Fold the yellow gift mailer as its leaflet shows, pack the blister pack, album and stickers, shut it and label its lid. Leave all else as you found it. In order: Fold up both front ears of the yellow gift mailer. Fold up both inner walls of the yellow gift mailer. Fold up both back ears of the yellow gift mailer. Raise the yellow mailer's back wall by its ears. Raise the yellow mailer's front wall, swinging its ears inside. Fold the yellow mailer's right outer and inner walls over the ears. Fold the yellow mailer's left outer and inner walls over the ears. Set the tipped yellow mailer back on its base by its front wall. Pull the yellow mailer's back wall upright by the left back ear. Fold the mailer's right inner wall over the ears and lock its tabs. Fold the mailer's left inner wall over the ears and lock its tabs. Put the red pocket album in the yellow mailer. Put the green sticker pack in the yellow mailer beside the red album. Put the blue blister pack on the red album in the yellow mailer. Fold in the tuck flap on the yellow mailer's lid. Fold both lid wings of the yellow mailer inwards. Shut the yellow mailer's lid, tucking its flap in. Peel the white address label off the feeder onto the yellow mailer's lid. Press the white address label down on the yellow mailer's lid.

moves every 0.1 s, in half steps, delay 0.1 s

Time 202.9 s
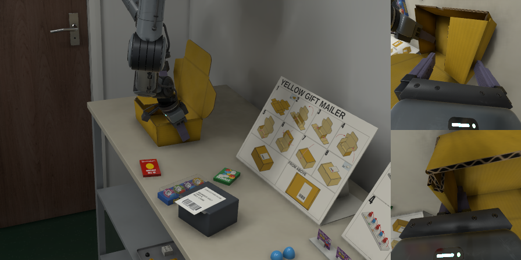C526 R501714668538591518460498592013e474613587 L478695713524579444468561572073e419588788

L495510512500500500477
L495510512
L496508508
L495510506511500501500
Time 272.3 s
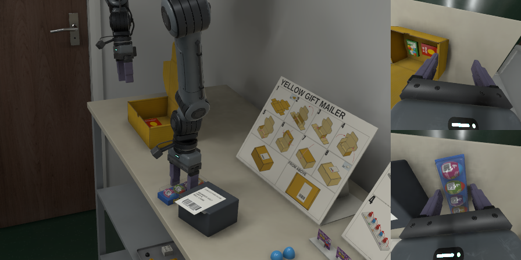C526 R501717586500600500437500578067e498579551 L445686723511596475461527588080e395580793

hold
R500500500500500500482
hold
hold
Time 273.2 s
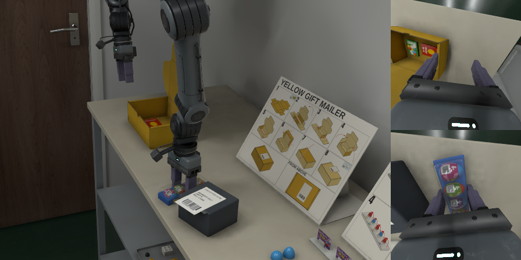C526 R501718585500600500437500578052e498579551 L445686723511596475461527588080e395580793

R500476500
R500446500
R500418500
R501406497
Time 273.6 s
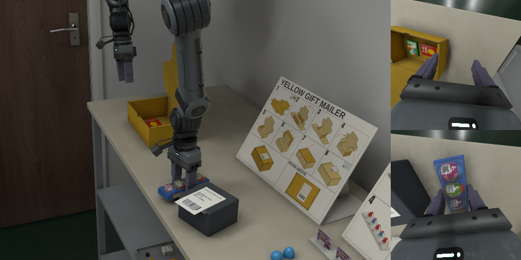C526 R501706585500600500437500578052e499570546 L445686723511596475461527588080e395580793

R499412498
R498448501
R498484501
R499498503
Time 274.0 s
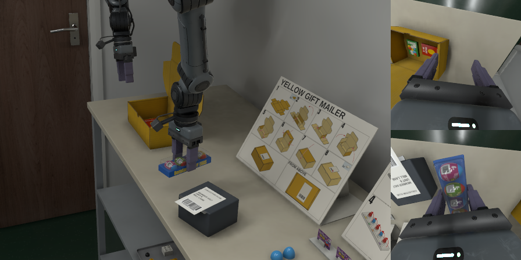C526 R501694585500600500437500578052e500560542 L445686723511596475461527588080e395580793

hold
hold
hold
R492500534500484500500
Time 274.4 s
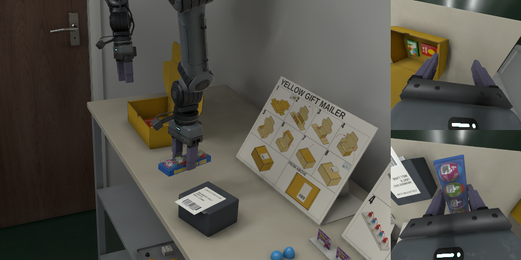C526 R500694586500600500436500577052e500560542 L445686723511596475461527588080e395580793

R484500568500468500500
R480500584500464500500
R481500581500464500500
R483500579500462500500e515544533
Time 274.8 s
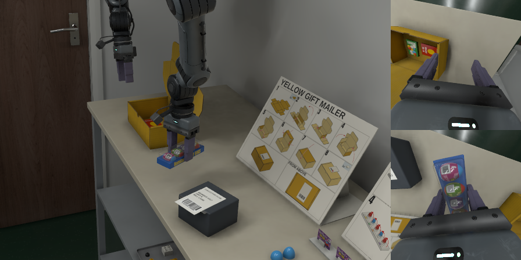C526 R497694602500600500419500559052e501569546 L445686723511596475461527588080e395580793

R481500581500462500500
R481498581500464500500
R481498579500464500500
R483498579500464500500
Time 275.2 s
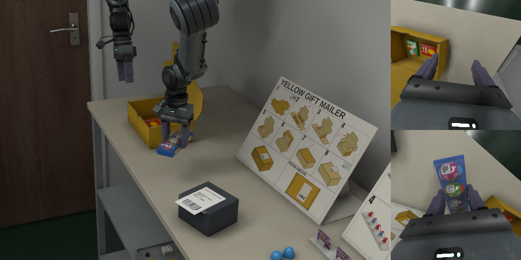C526 R492694619500600500406500534052e504579555 L445686723511596475461527588080e395580793

R483498581500464500500
R481498581500464500500
R481498579500464500500e516544564 L500498500499502498497
R481498579500464500500 L500488500500510492500
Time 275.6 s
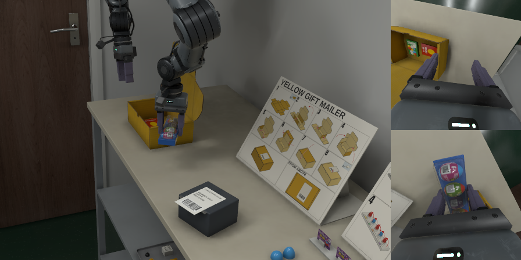C526 R488693639500600500400500503052e506589568 L445686723512596475463528589080e395580793

R481498579500464500500 L500476500500520487500
R479500580498464501500 L503472503500526485500
R483500581498462501500 L510476505499526484496
R483500581500462500500 L516480510499526484500
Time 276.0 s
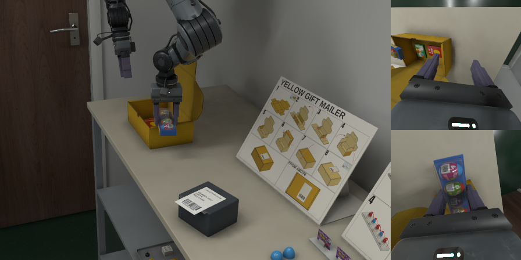C526 R484693657500600500403500474051e507599584 L446680724518594472484531594073e393575796

R481500581500466500500e504526587 L518482511499526484496
R481500592500478500496e496528595 L521482514499524484500
R480502603500490500500e485528599 L521482514499524484496
R476522591500496500500 L521482514499526484500
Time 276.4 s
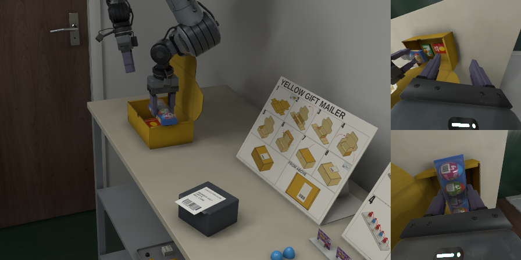C526 R480693675500600500408500461051e506605605 L450677726523592468503532595065e392571798

R480546571500498500500 L520482510500526485496
R487576540 L520482510500526485500
R496590514 L521482512499526484497
R502572499 L521482512499524484500
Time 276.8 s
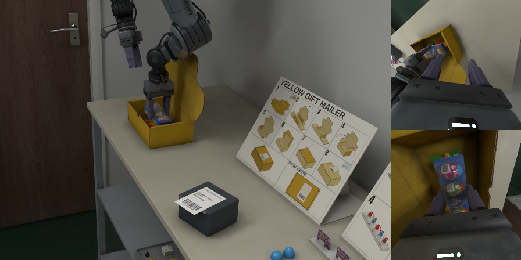C526 R476708685500600499408499460050e502607618 L454673729527589463526531591058e392567800

R503542497502500499515 L521482512499524484497
R503518497 L521482512499526484500
R501500497 L521482512499526484497
R501462497 L521482512499526484500
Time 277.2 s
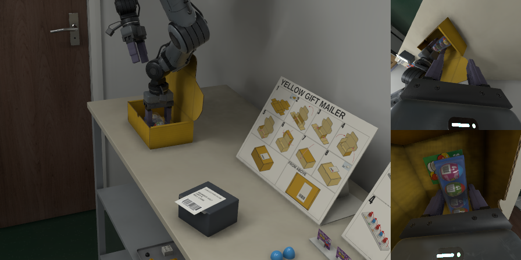C526 R477713685500600500408500460065e501608619 L459669732530585457547526584052e393564802

R499420498e518494471 L519482513500526485497
R502404493504500499500e520492462 L520482510500524485500
R502406487510500497500e518490450 L521482512499524484496
R501420464517498495500 L518482511499526484500
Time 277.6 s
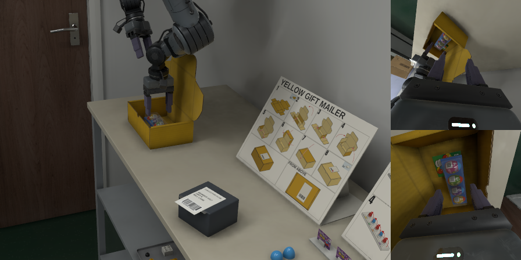C526 R477692683502600506409504460065e505606611 L464664735531581450567519571045e393561803

R502434445527496492503 L520484510500526485497
R502450434527494494500 L525486500500522485500
R500464433525496494500 L529490491498520488500
R501466437525496494500 L531492490498520488497
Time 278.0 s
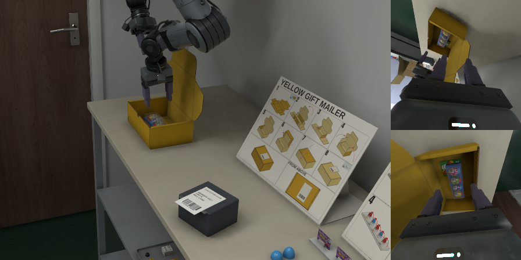C526 R477683671506597523410515458068e515594588 L469662735530578445579512560042e396561803

R507462437525496494500 L532492488500520487500
R513458440527498494500e502438407 L534490487500520487497
R518448438529496493500e477440392 L534490487500522487500
R523438438531496492500e459432383 L538488486500522485500
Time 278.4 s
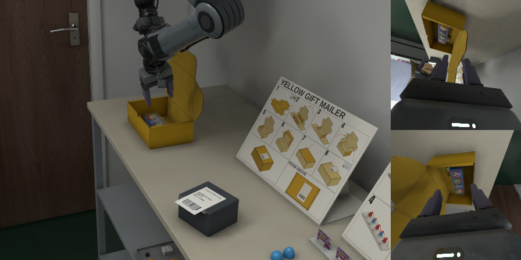C526 R480672656509589544413529460068e517580568 L477659732528574439589503545036e401565803

R521454460523498493500e464450419 L528492489499516490500
R507482483
R501496502504500499500
hold
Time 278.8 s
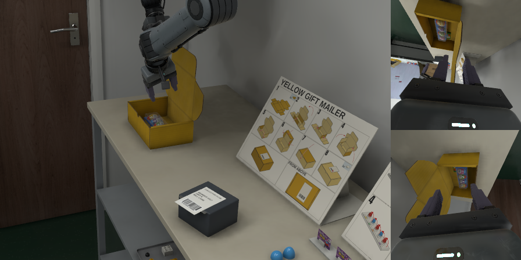C526 R482667652511585551414534462068e513573558 L479658731527573438592500540036e404567803

hold
hold
L509522481500500500497
L517546461500500500495e533542484
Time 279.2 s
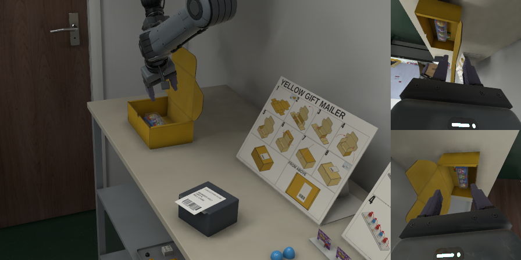C526 R482667652511585551414534462068e513573558 L480660730527573438592500540036e405569802

L520556450
L519556454
L517556455500500500497
L518550459
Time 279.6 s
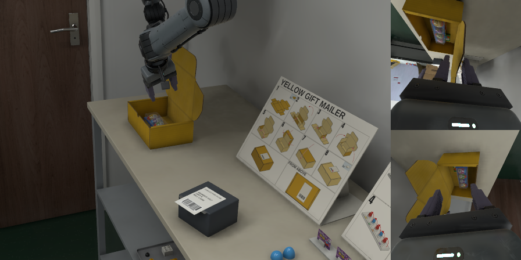C526 R482667652511585551414534462068e513573558 L485674718527573437592500540028e412580796

L511530474
hold
hold
L499500503500500500472
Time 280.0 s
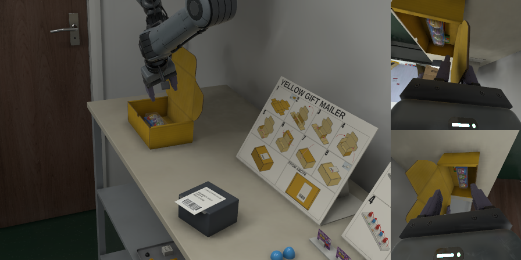C526 R482667652511585551414534462068e513573558 L486677716527573437592500540028e415583794

L500500500
hold
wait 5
L502500499
hold
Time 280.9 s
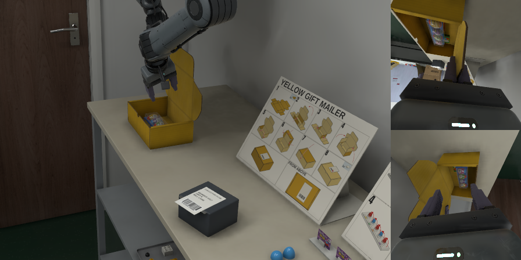C526 R482667652511585551414534462068e513573558 L486677716527573437592500540007e415583794

hold
hold
L490500495506500486500
L480502490513500473500
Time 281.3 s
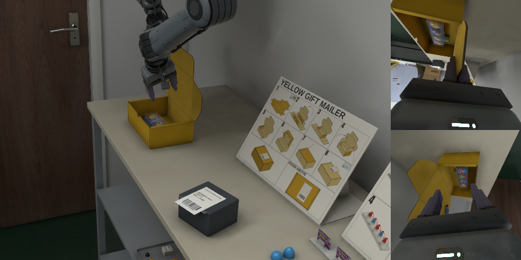C526 R483667652512585551414534462068e513573558 L486677716530573439592496540007e413583794

L471504488513498469500
L476504491513498469500
L478506490513500469500
L476508491515500468500
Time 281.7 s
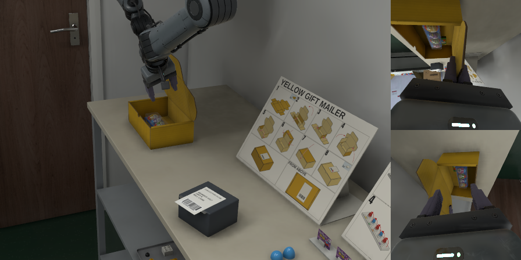C526 R482667652511585551414534462068e513573558 L480677713547570446588471538007e403584793

L476512491515500468500
R501498502 L478514490513500469500
R509478508501500497500 L480514490513500469500
R517458516 L479514492515500468500
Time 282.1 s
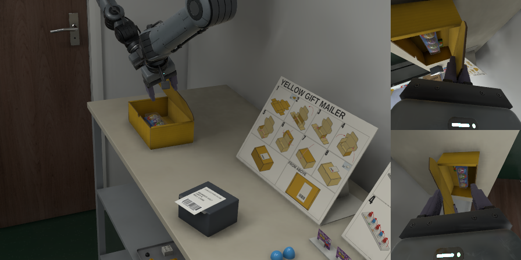C526 R483665653512585551414535463068e513573557 L475680711563562453578447534007e396587788

R521450519501500496500 L481518491515500468500
R519452526503500495500 L483518493513500469500
R497464551502500493500 L488510495507500481500
R477478581504500492500e508570565
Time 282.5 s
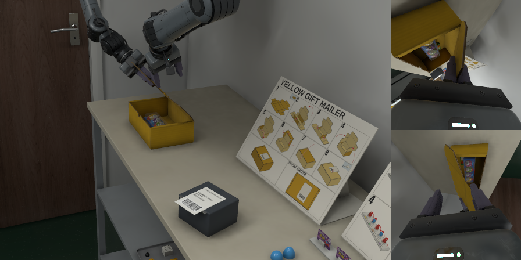C526 R485655662516584553416539463068e514573559 L471683709575552458565430529007e391591782

R465484597504500492500e502588585
R465488589504500492500e488588590
R460510552503500495500e475572567
R457532516e468552539
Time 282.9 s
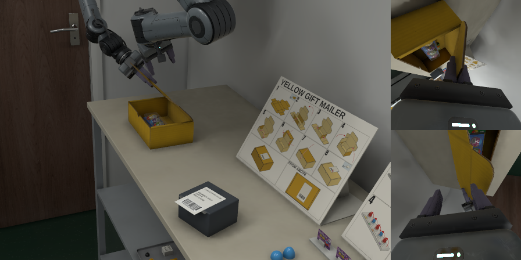C526 R476655677519582555418543464068e512590576 L471683710574552458565430529007e392591782

R472542498e478528517 L504496501498500507500
R494544500500500500503e492510509 L511492501494500514500
R511544503499500498503e502500506 L516488503491500519500
R521544508499500498503 L512488505490500522500
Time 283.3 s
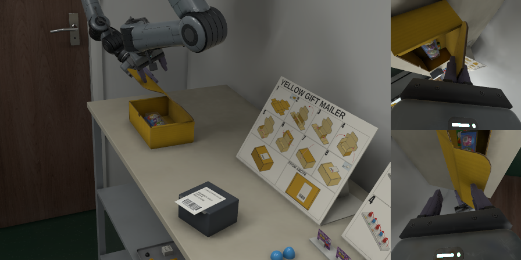C526 R474663677519582554418543464068e510594578 L473682710570557457571436531007e393589785

R527540513500500500503 L510488505490500522500e523480526
R529534514 L512488505488500523500e522482524
R534526515 L513490507488500523500
R538522513499500498482 L510492505490500522500
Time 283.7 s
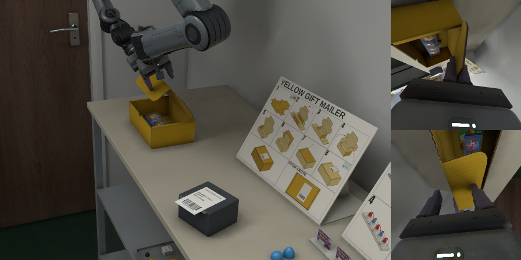C526 R480670680519582554417543464071e512593579 L476680712561564452579450535007e397586789

R530518509 L507494502
R516516503500500500464 L503496501
R509516501 L497498499498502501500
R509516503502500499465
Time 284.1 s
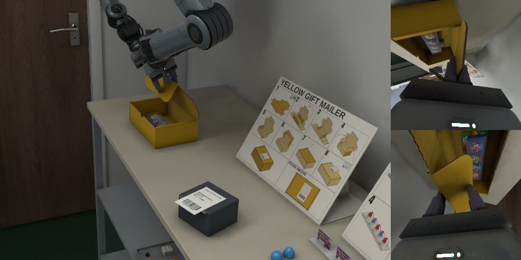C526 R485673682519582555417544464040e513592580 L477679712557567452582455536007e398585790

R507518502
R502520499
R502518499
R501514497497500499540
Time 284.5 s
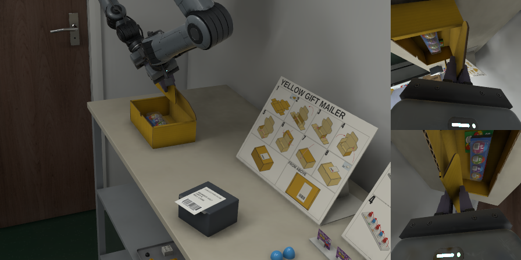C526 R486674682519581555418544464020e513592580 L477679712558565451581453535007e398585790

R501512497
hold
hold
hold
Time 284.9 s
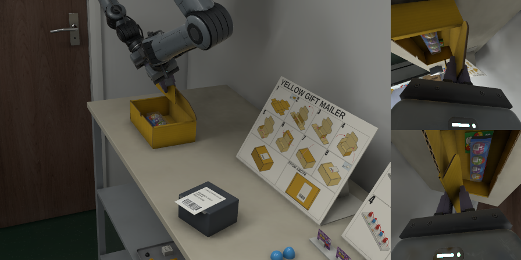C526 R485675682519582554418544463036e513593581 L477679712557566451582456536007e398585790

hold
hold
hold
R501494496500502500517
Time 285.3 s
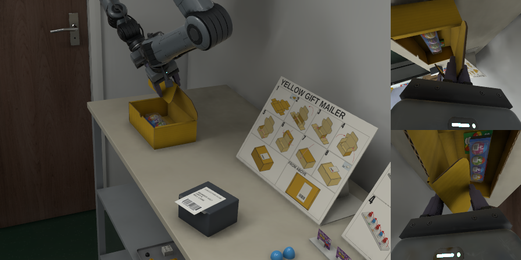C526 R486676682519582554418544463060e513593581 L477679712557566451582456536007e399585791

R501464477
R507434456501500502508e516454451 L500500500498502501500
R526438444504498511500e528422430 L506498500494502508500
R545460438505496522485 L514494506491500518500
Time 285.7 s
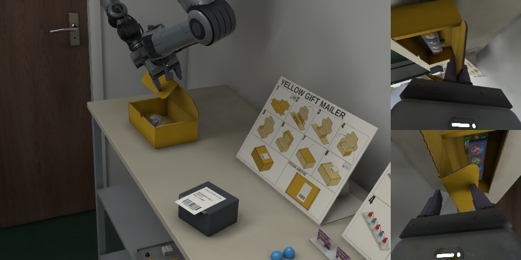C526 R489664672514582556415539464076e516583571 L478678712553567449584461537007e400584791

R557472434505494528500 L519494509490500522500
R560478429504494532473 L518494509490500522500
R560492429501494531500 L516496510492500521500
R556508437502494527491 L515496508492500521515
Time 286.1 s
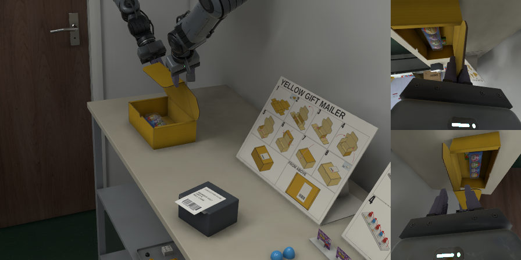C526 R502661658494581558410522461035e518563556 L481677714542571443589478539007e405583793

R545532457 L510498505496500514500
R530556476500500506491
R510562505e516532533
R502554527 L499498504
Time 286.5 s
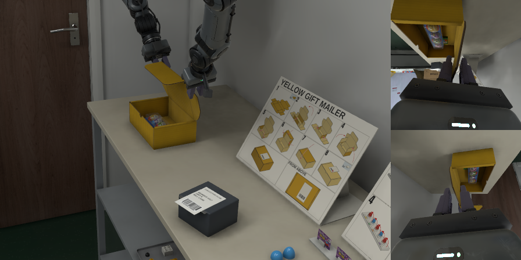C526 R507671654490581558410517461024e519564557 L482677714539572443590483539022e407583793

R499530523 L491496526508498504500
R496510508 L479492546514498506500
L474490556516496505500
L475492554514496506500
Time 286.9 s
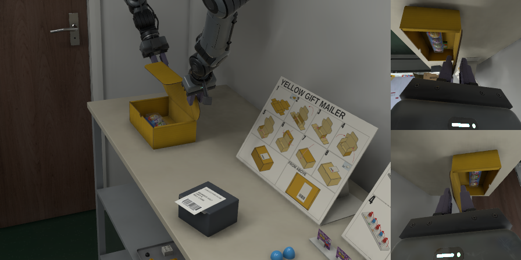C526 R507675657490581558410517461024e520567561 L478675724537579451590482540022e404578797

L484496534510498505500
hold
hold
R500500500500500500476 L499500498500500500478
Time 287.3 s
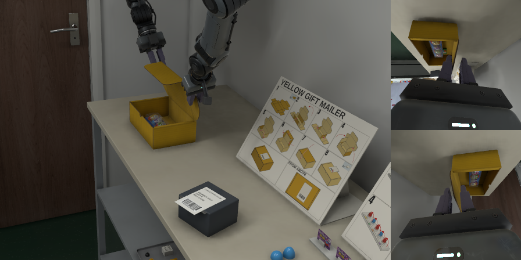C526 R507675657490581558410517461024e520567561 L476675727536581453590482540022e403575798

hold
hold
hold
hold
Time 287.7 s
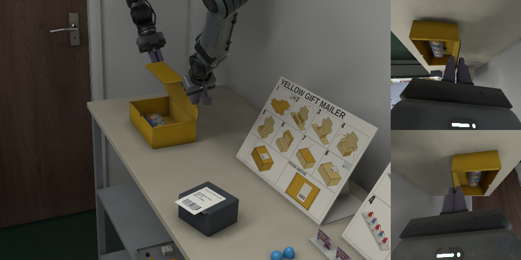C526 R508674657491581559410518461002e520567561 L477675727536581454590482540006e403575798

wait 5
L500502500
hold
hold
R491504497501514504500 L495504497497486499500
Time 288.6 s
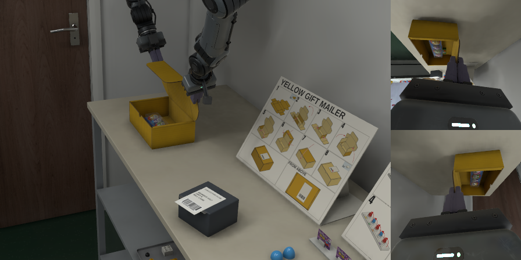C526 R508674657491580559410518461002e520567561 L476675727536581453590482540006e403575798

R486506494504528505500 L487504493495470497500
R481506493506534505500 L482506491493464498500
R482506495506536505500 L487504492493464498500
R484504497504536505500 L489504491495464497500
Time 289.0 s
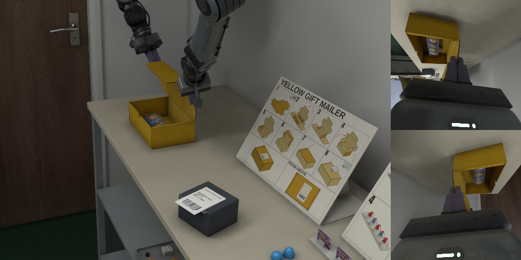C526 R505675656503578562403518481002e515570557 L474675726547578459580483558006e396576796

R485504498504536505500 L488504489495464497500e481514485
R485504500504536505500 L488504487493464498500
R486504502504536505500 L490504488493462498500
R486504502504536505500 L491506486495462497500
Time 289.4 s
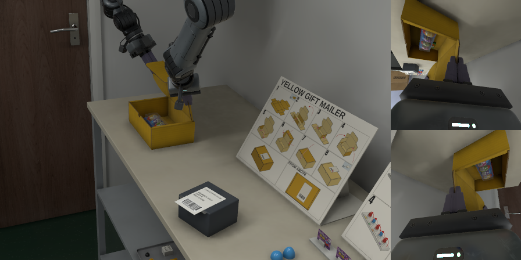C526 R502675656518575563402516509002e510575557 L472676724558576470561485578006e391580793

R484504503504536505500 L491506486495464497500
R485504505503536503500 L491504486493464498500
R485504507503536503500e475542520 L493504485493464498500
R485504507506536505500e474544523 L495504485495464497500
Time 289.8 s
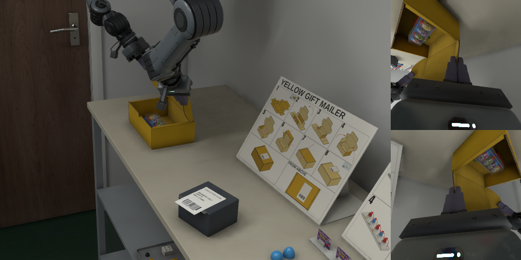C526 R498676657535573559409512539002e503584559 L470676721567573485534488593005e387586785

R488504508506536505500e470546524 L495504485495464497500
R488504510503534503500 L497504484495464497500
R488502510503534503500 L497504484496464499500
R487502511504536505500 L499504484494464500500
